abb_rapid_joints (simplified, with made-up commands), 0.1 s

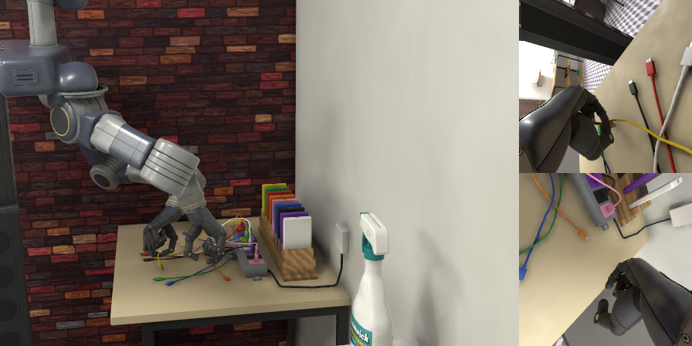R joints 59 76 -120 120 40 -81 65, 337 -243 91, -34 -31 -89, 93 0 -36, 10, tips 18 29 106, 18 65 108, 6 43 74, -10 40 66, -21 39 60. L joints 28 31 -79 82 76 -95 -138, 287 -19 30, 1 -47 -89, 100 2 -1, 0, tips 18 -39 106, 19 -49 107, 7 -45 63, -10 -43 56, -22 -42 50. Torso joints 645. Base. Camera -71 -1752 739, 34 91 -26, 94 -35 -1
T_ROB_R: MoveAbsJ [59.1,75.9,-120.1,120.2,40.3,-81.0,65.3], v10, fine, tool0;
T_ROB_R: g_MoveTo 9.7;
T_ROB_R: Set_thumb [17.9,29.3,105.9];
T_ROB_R: Set_index [17.8,64.9,108.0];
T_ROB_R: Set_middle [5.8,43.2,74.0];
T_ROB_R: Set_ring [-9.9,40.0,65.8];
T_ROB_R: Set_little [-20.7,38.8,59.6];
T_ROB_L: MoveAbsJ [27.8,31.4,-78.7,82.2,75.5,-95.5,-137.6], v10, fine, tool0;
T_ROB_L: g_MoveTo 0.0;
T_ROB_L: Set_thumb [17.8,-38.6,106.1];
T_ROB_L: Set_index [19.5,-49.1,107.3];
T_ROB_L: Set_middle [6.8,-44.8,62.7];
T_ROB_L: Set_ring [-10.1,-43.1,55.6];
T_ROB_L: Set_little [-21.9,-41.8,50.5];
Set_torso [644.7];
Set_base [0.0,0.0,0.0];

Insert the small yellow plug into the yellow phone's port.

T_ROB_R: g_MoveTo 9.5;
T_ROB_R: Set_index [17.7,64.8,107.3];
T_ROB_R: Set_middle [6.5,43.3,74.3];
T_ROB_R: Set_ring [-10.0,39.9,65.3];
T_ROB_R: Set_little [-20.4,38.8,59.7];
T_ROB_L: MoveAbsJ [21.2,35.4,-77.6,78.1,74.7,-96.9,-131.4], v300, fine, tool0;
T_ROB_L: Set_thumb [18.6,-45.6,102.6];
T_ROB_L: Set_index [21.3,-42.4,102.8];
T_ROB_L: Set_middle [6.8,-44.8,62.6];
T_ROB_L: Set_ring [-10.2,-43.4,55.5];
T_ROB_L: Set_little [-21.4,-41.5,50.8];
Set_base [0.1,0.1,0.0];
